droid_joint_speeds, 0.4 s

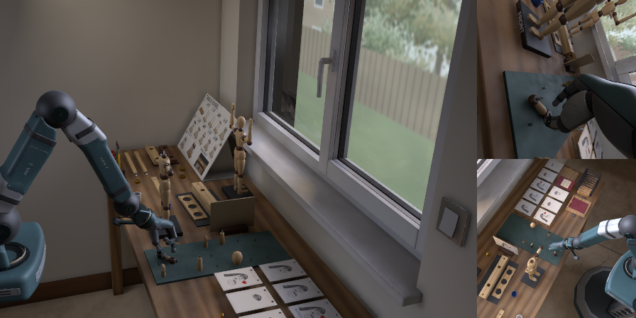R joints -17 25 132 -19 -31, 520 134 45, 23 -25 -94, 76 65 2, 14, tips 15 26 124, 15 67 125, 6 43 74. Torso joints 560. Base. Camera 380 -1376 1004, 21 90 -39, 98 -21 4

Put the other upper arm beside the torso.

[0.00, 0.14, -0.01, -0.12, 0.00, 0.86, 0.000, 0.000, 0.000, 0.000, 0.000, 0.000, 0.000, 0.000, 0.000, 0.000, 0.000, 0.000, 0.000]
